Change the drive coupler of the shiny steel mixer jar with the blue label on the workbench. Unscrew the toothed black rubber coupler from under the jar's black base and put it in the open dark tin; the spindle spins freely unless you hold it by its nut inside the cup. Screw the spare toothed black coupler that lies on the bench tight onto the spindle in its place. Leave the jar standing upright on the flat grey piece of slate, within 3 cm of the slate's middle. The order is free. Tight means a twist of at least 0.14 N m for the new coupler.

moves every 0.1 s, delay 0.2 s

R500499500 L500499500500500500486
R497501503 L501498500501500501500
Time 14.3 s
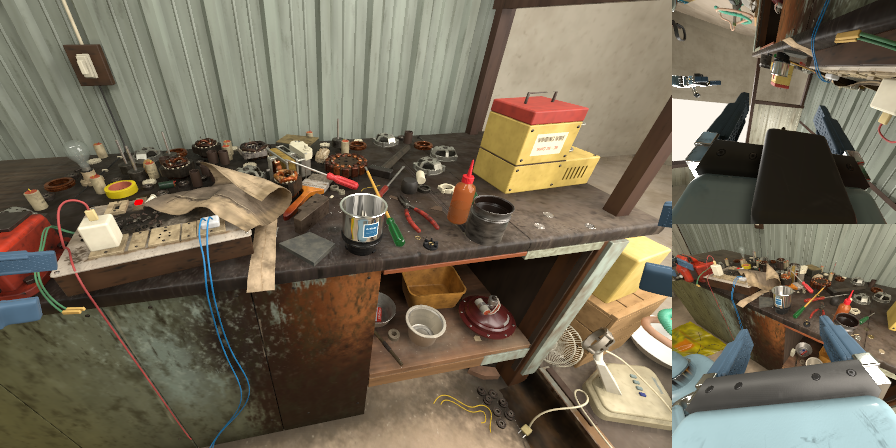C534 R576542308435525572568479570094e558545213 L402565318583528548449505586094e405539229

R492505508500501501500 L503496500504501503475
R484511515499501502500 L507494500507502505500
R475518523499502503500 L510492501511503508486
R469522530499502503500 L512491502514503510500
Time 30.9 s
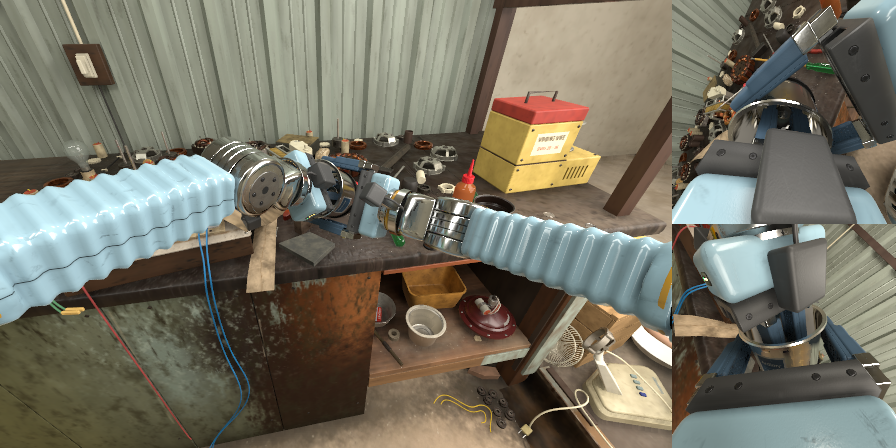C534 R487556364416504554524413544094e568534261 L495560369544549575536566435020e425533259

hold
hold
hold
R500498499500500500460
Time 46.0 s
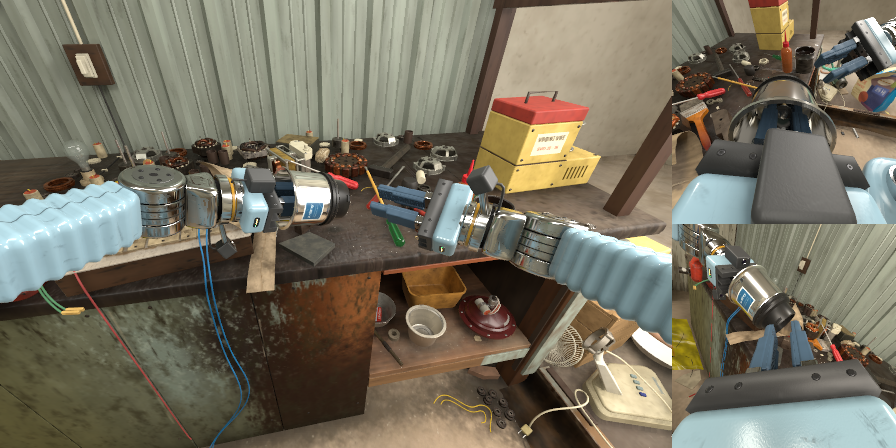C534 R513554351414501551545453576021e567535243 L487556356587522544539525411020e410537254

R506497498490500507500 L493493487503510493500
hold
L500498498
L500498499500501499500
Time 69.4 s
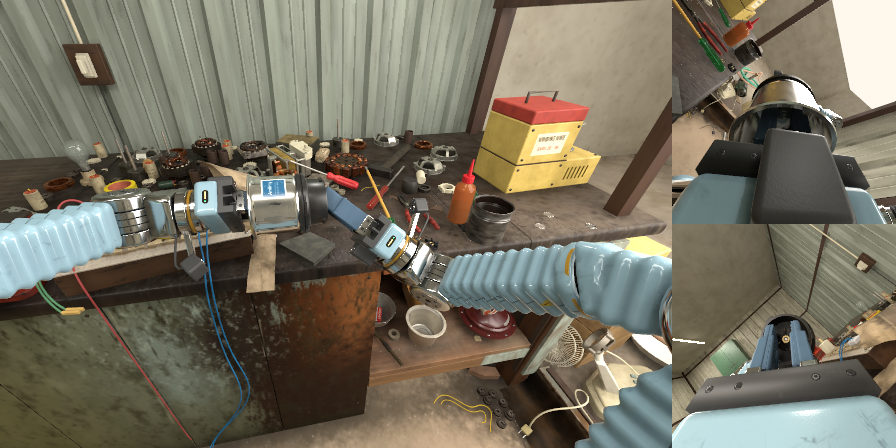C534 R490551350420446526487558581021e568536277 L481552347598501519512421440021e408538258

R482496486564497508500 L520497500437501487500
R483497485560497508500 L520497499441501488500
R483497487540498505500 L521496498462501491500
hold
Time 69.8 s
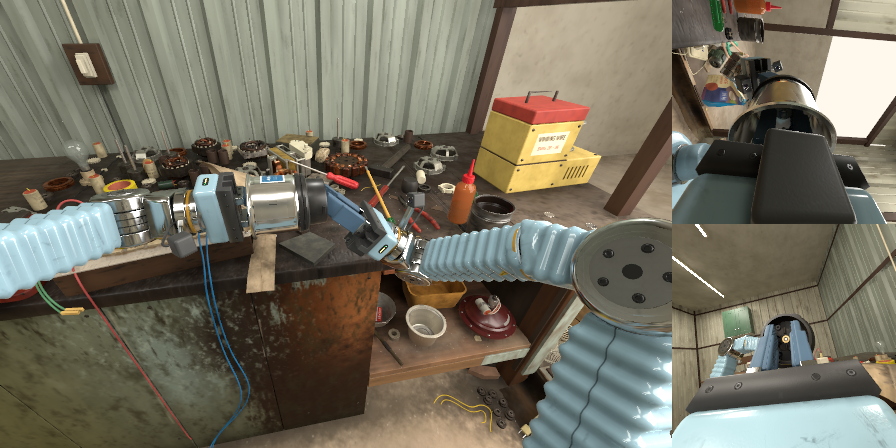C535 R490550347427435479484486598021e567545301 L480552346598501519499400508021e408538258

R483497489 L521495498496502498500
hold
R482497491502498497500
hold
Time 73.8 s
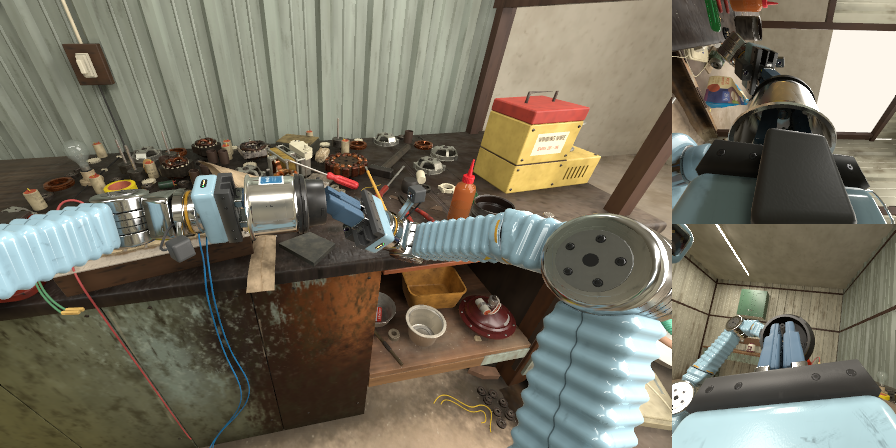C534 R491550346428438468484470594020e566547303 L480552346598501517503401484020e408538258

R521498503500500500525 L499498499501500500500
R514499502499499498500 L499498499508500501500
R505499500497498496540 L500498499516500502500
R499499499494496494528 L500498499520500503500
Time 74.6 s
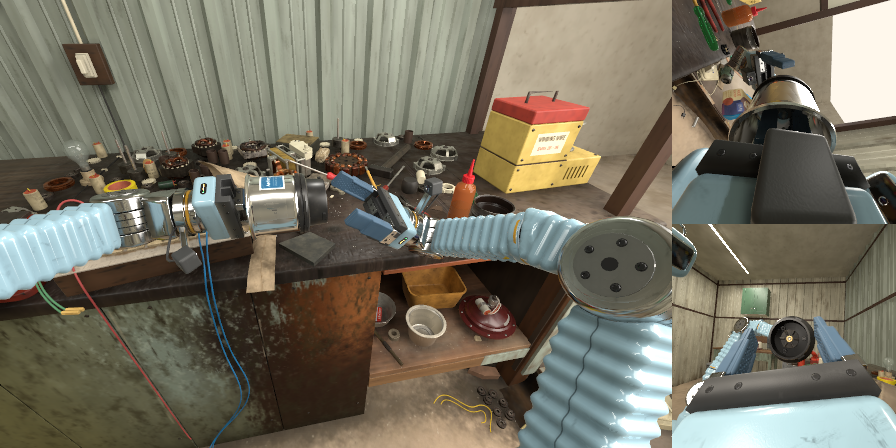C535 R498550348424442469476481595080e569546300 L481552346598500517508409458020e408538258

R499499500487494488500 L500498499521500504500
R498499499487493488500 L500498499521499504500
R498499499486494488500 L500498499521499504500
R499499499486494488500 L500498499520500503500
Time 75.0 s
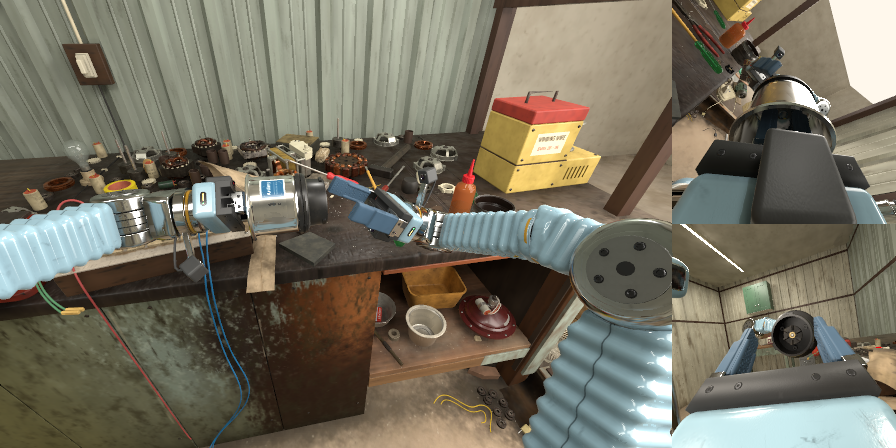C535 R498550348418450471464503593080e569544297 L481552346598500517512427433020e408538258

R499499499487495488500 L500498499521500503500
R499499500486495488500 L499499499521500504500
R499499499486495488500 L500498498521500504500
R499499499486496489500 L500498499520500504500
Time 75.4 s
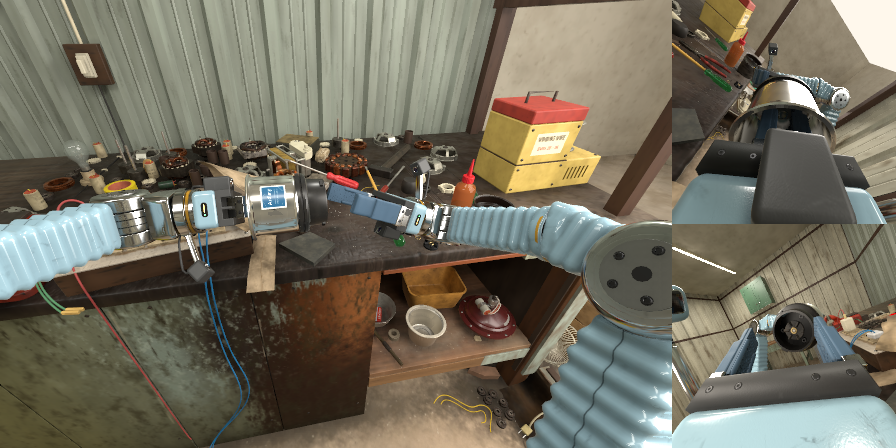C534 R497551348413459472459529587080e569542294 L481552346598500518515451414020e408538258

R499500500486497489500 L500498499521500504500
R499500500485497489500 L500498499521500503500
R499499499485497489500 L500498499521500503500
R499499499485497489500 L500498499521500504500
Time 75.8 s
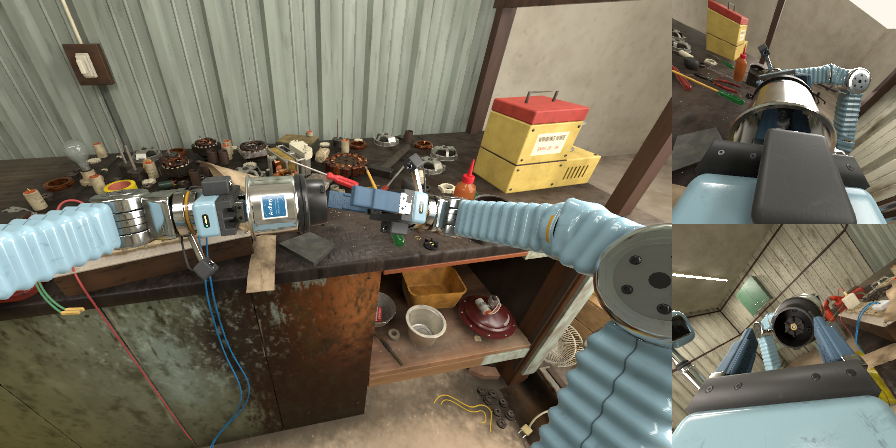C534 R497551348408469475461555574080e569541290 L481552346598500518518484403020e408538258

R499499499485498488500 L500498499520500504500
R499500500485499489500 L500498499512500502500
R499499499484499489500
R499499500484499489500
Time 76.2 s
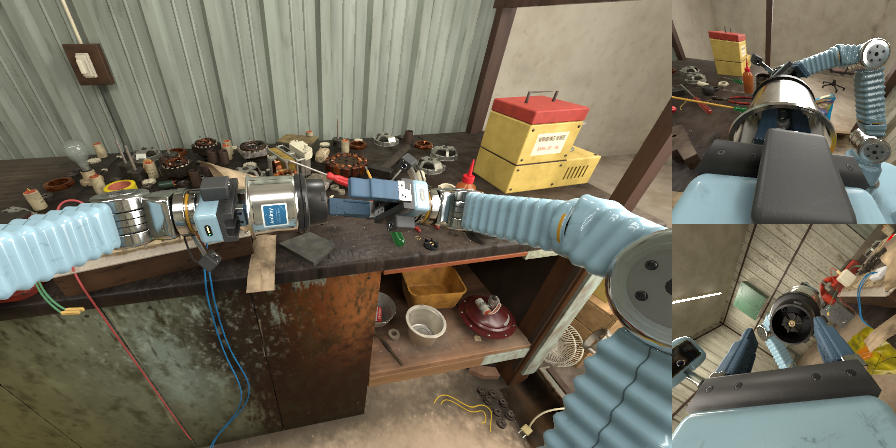C534 R496551348405479477469576558080e569539286 L481552346598500518517512402020e407538258

R499499499484499489500
R499500500485500490500
R499500500485501490500
R500499499485501490500
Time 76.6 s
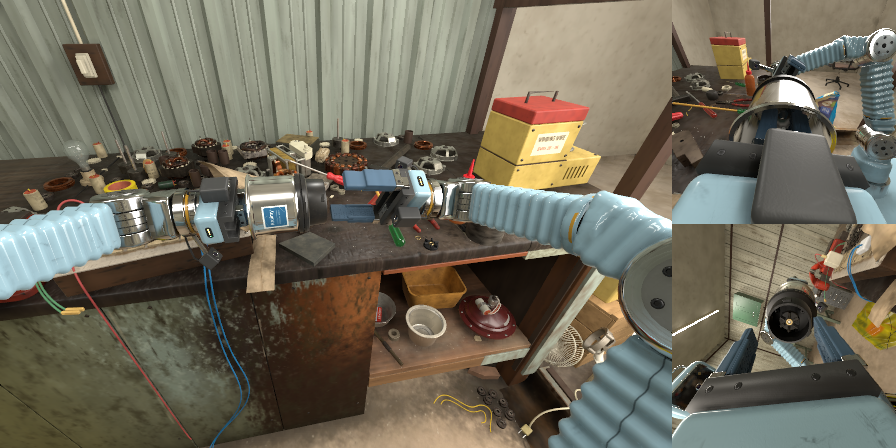C534 R496552348403489479482591538080e569538284 L481552346598500518517513402020e407538258

R500499499486501491500
R500499499489501493500
R499499499493500495500
R499499499497500498500 L500498499501500500500
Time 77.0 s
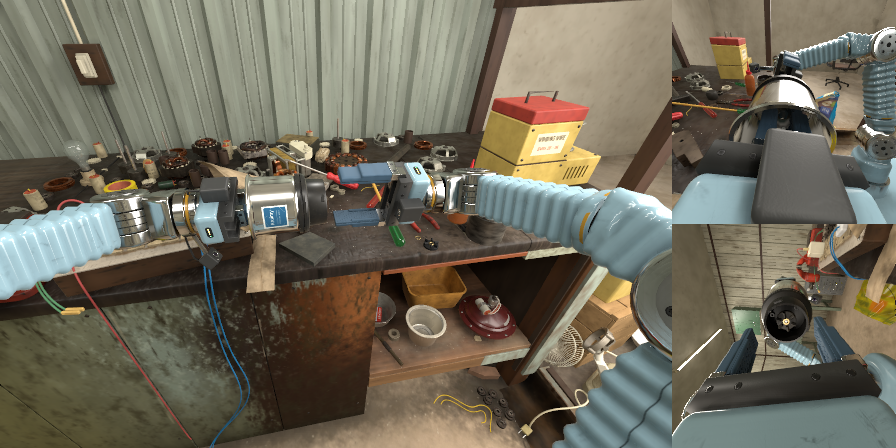C534 R496552349402498482494598518080e569538282 L481552346598500518517513402020e407538258

hold
hold
hold
R496498498505500501503
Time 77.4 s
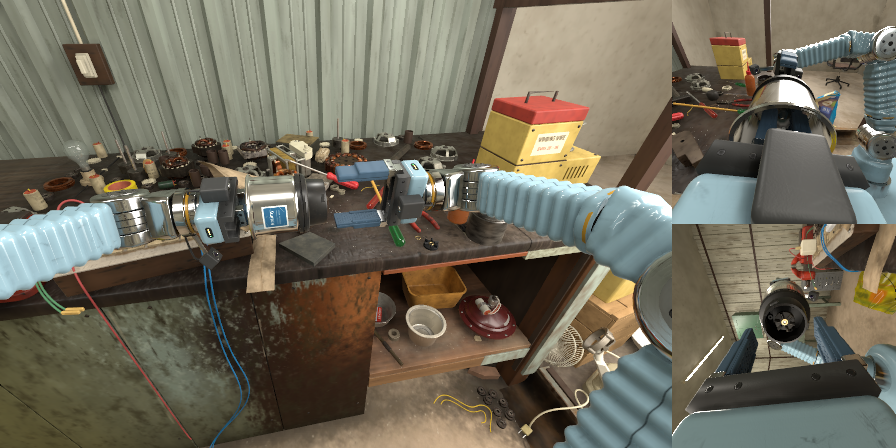C534 R496552349402500482497599514080e569537281 L481552346598500518517514403020e407538258

R491499497510500502497
R487499496514500502500
R485499496516500502492
R484498496512500502500
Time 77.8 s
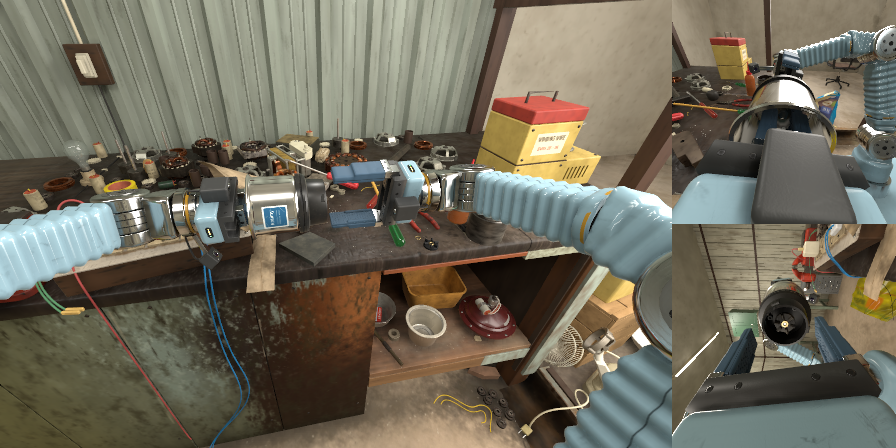C534 R492552348402500482495597525077e568537281 L481552346598500518517514403020e407538258

R485498496506500501500
R487499497503500501500
R489499497
R491499498
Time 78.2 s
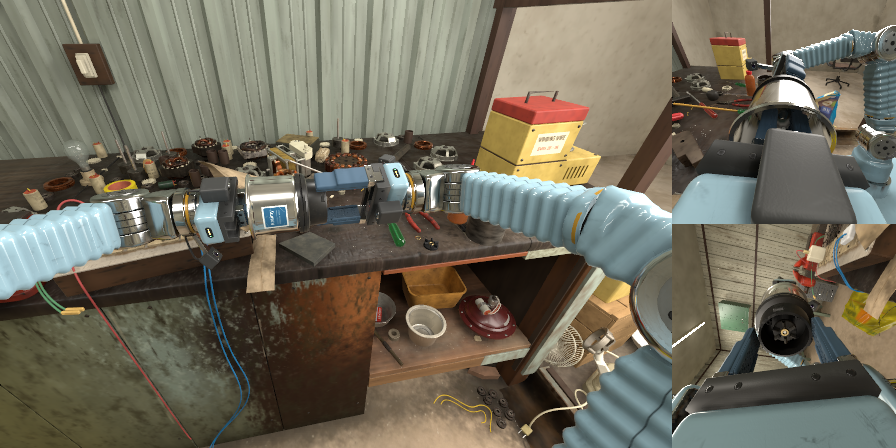C534 R486552347402500482493593537074e567537282 L481552346598500518517514403020e407538258

R493498498
hold
R498498498
R498498498500500500460
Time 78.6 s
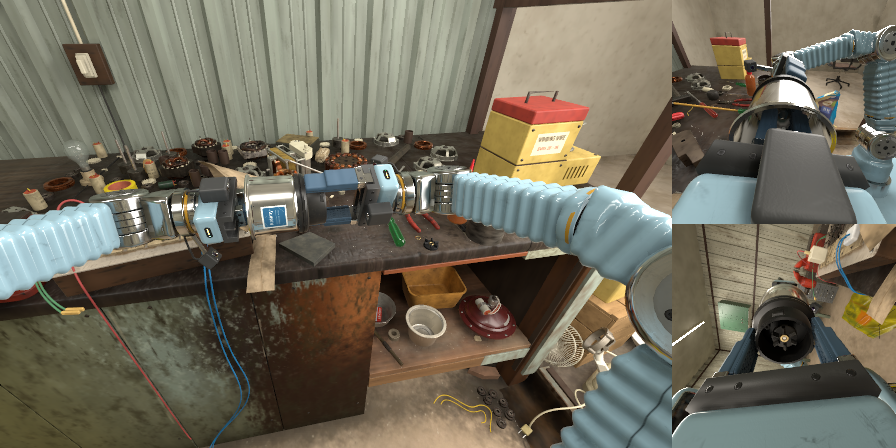C534 R484552347402500482493593537074e567537282 L480552346598500518518514403020e407538258

R498498498500500500460
R498498498500500500460
R499498498500500500490
R499498498500500500490
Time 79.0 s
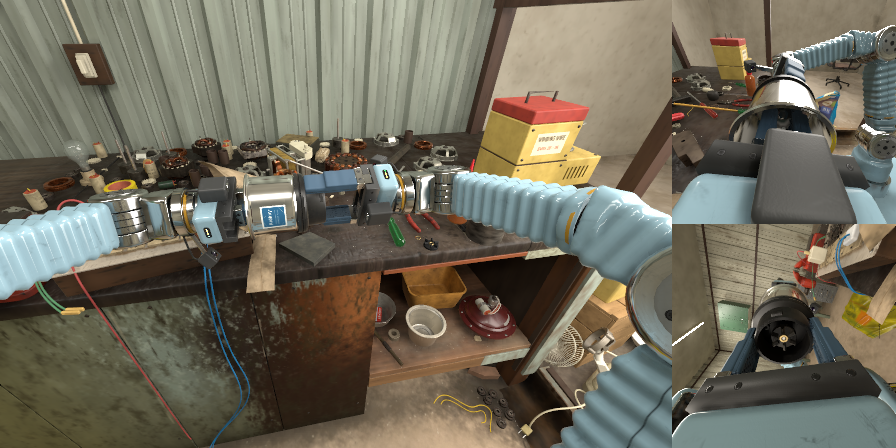C534 R484552347402500483493593537069e567537282 L480552346598500518517514403020e407538258

R498498498500500500490
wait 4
L501498499503500500509
L500498499505500501500
L500498499505500501500
L501497498
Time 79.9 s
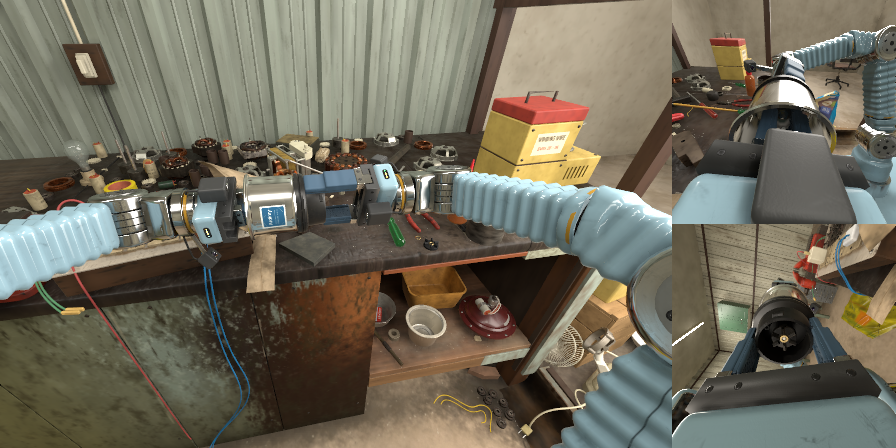C534 R484552347401500483494593537069e567537282 L480552346598500517517515403020e407538258

L501496498501500500509
hold
L501496499500500500500
hold
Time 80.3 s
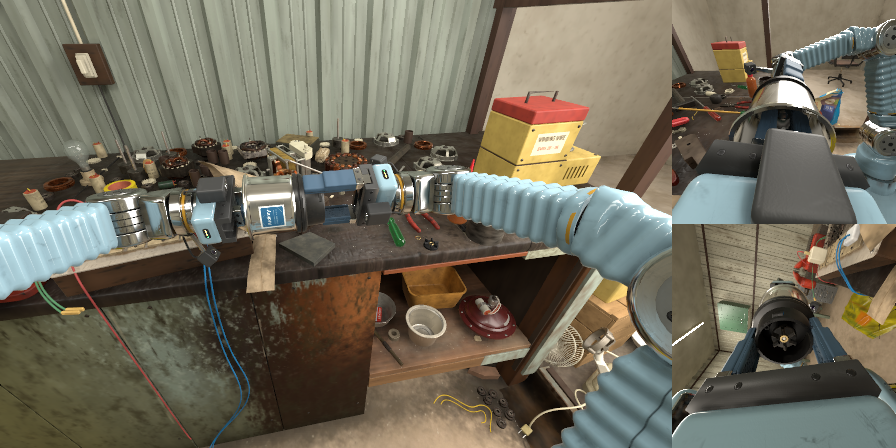C534 R483552347401500483494593537069e567537282 L480551345598500518517519403021e408538257

L502498499
L503499500
hold
R499499498 L503498499
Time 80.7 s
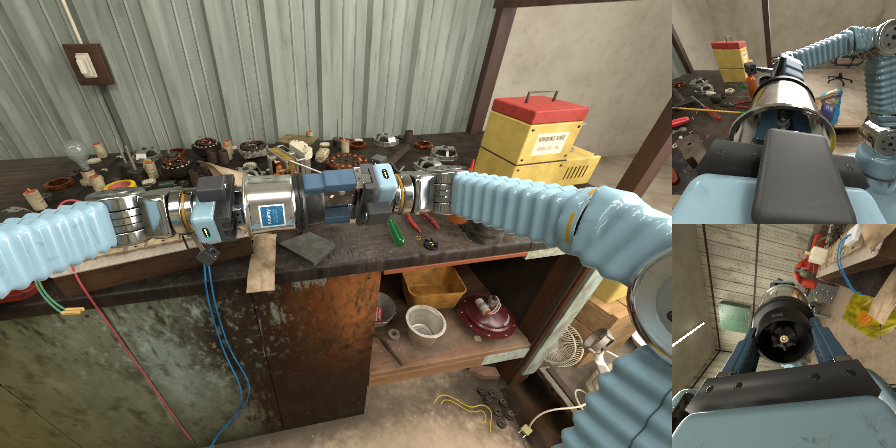C534 R483552347401500483493593537069e567537282 L480551345598500518517519403021e408538257

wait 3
L501496499
L500495498
L500495498
hold
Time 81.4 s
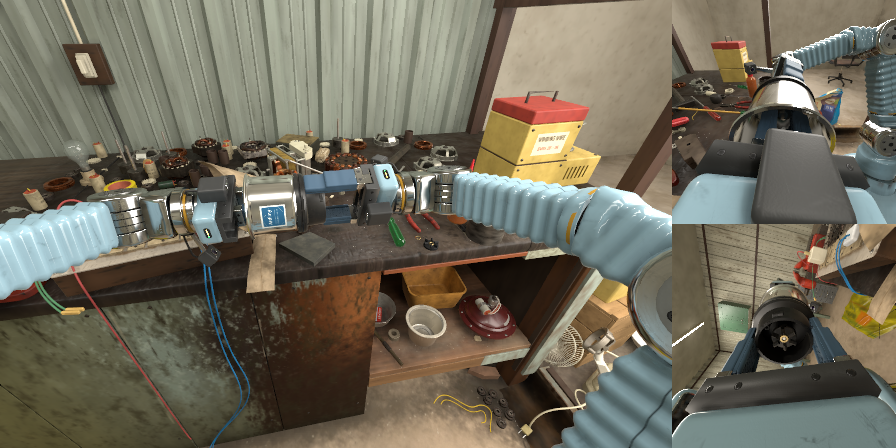C534 R483552347401500483493593537069e567537282 L480551345598500518517519403021e408538257

L501496499
hold
L502497499
L503499500
hold
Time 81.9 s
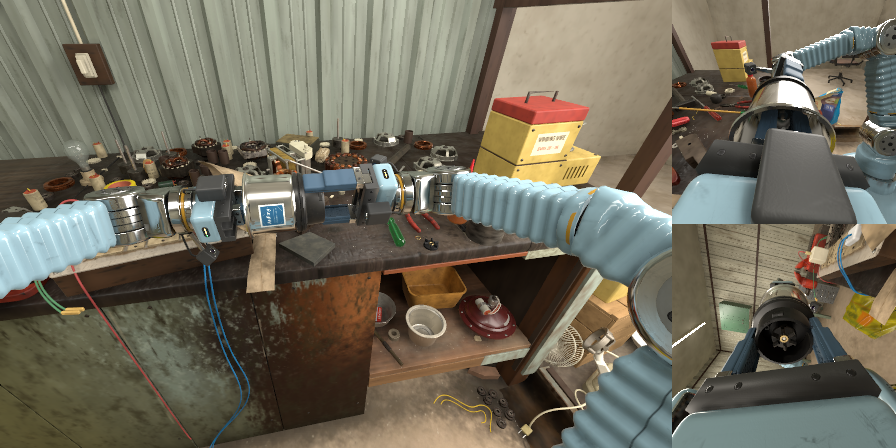C534 R483552346401499483493593537069e567537282 L480551345598501518517519403021e408538257

hold
hold
L502496499496500499500
L502495499493500498500
L502494499491500497500
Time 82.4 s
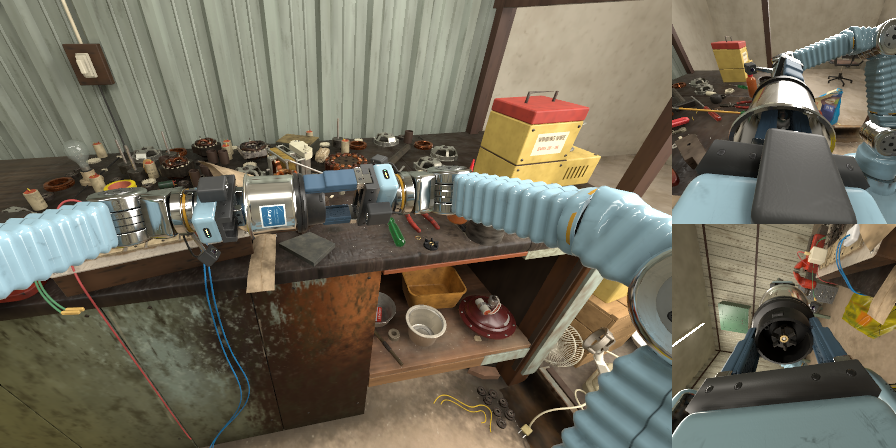C534 R484552347401500483493593537069e567537282 L480551346598500518517519403021e408538257

L502495499489500497500
L502494499489500497500
L503494499489500497500
R499502498502499499500 L503494500489500496500
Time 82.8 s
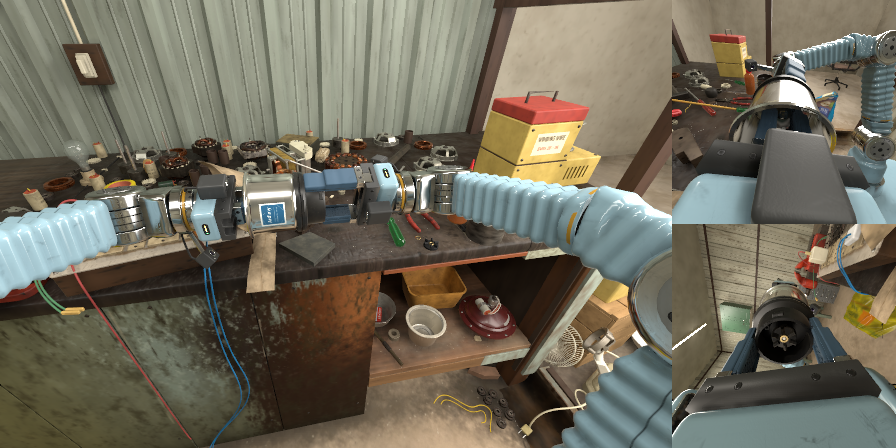C534 R483552347401499483493593535069e567537282 L480551346598501518518507402021e408538257

L502494500489501496500
L502494499491501496500
L502494499
L502494499497500497500
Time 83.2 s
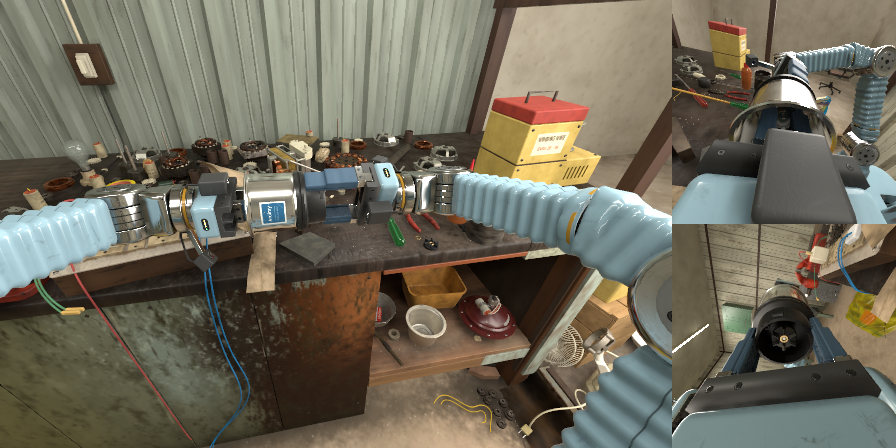C534 R484551347401498483493594534069e567537282 L480551346598502518518495402022e408538258

hold
hold
hold
hold
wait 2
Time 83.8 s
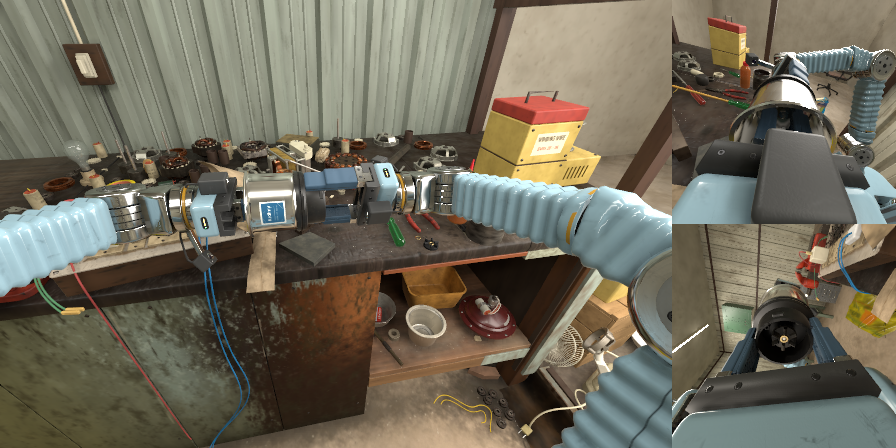C534 R484551347401498483492594534069e567537282 L480551346598502518518494402022e408538257

hold
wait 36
L502494499495500497500
L502494500492500496500
L502493500490500496500
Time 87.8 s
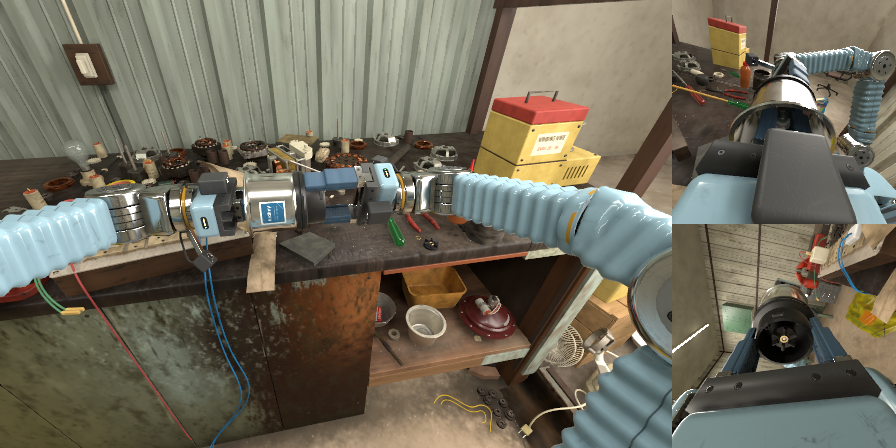C534 R484551347401498483492594534069e567537282 L480551346598502518518494402022e408538257

L502493500489500496509
hold
hold
hold
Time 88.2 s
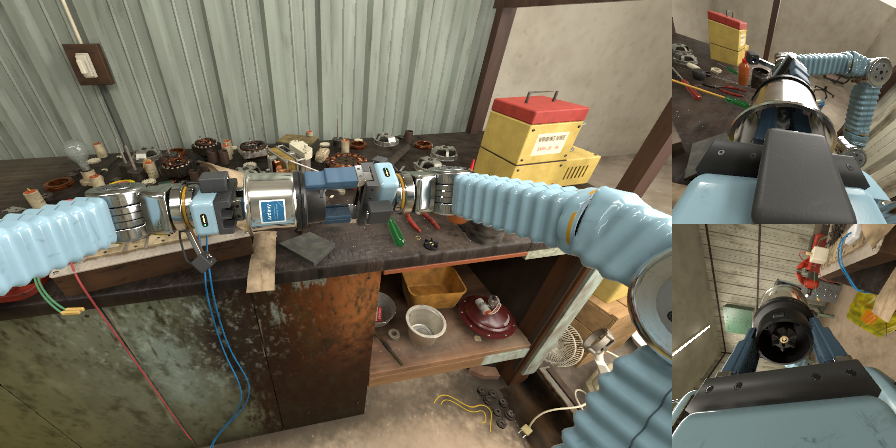C534 R484551347401498483492594533069e567537282 L480551346598502518518486403022e408538257

R498503497
hold
hold
hold
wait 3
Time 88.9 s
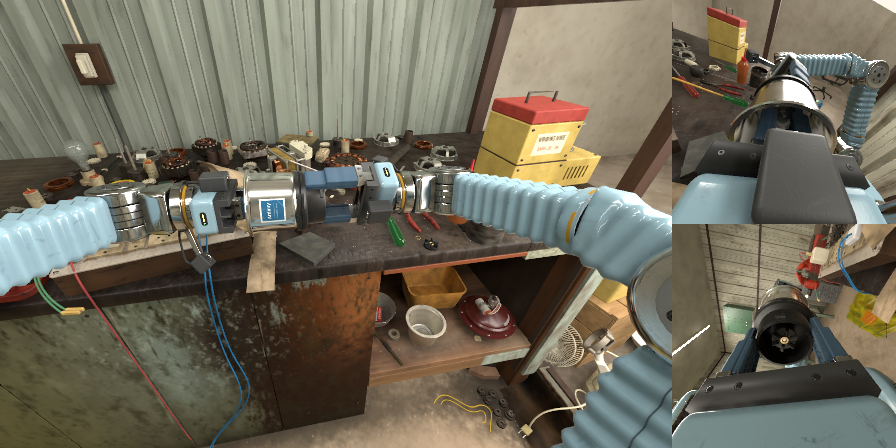C534 R484551347401498483492594533069e567537282 L480551346598502517518484403022e408538258

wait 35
L503496500497500497490
L504498499
L505499499496500497500
L506500499495500497479
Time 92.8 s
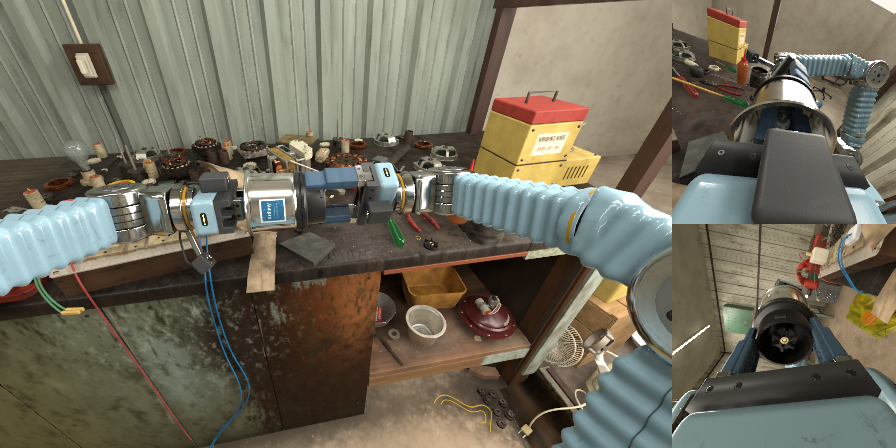C534 R484552347401498484493594533069e567537282 L480551346598502517518485403021e408538258

hold
L505498500
hold
hold
